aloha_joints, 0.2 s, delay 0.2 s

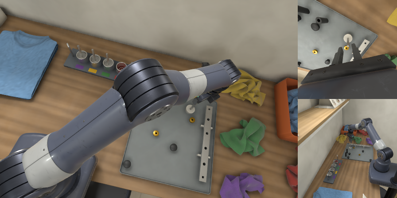R joints 45 61 51 0 68 -91, 492 -423 136, 0 1 -100, 72 -69 -1, 30. Torso joints 581. Base. Camera 140 -228 812, 39 1 -92, 28 -95 11
[0.777, 1.072, 0.892, 0.008, 1.183, -1.584, 0.27, 0.581, 0.000, 0.000, 0.000]

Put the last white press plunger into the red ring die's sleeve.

[0.781, 1.125, 0.893, 0.009, 1.128, -1.588, 0.27, 0.581, 0.000, 0.000, 0.000]
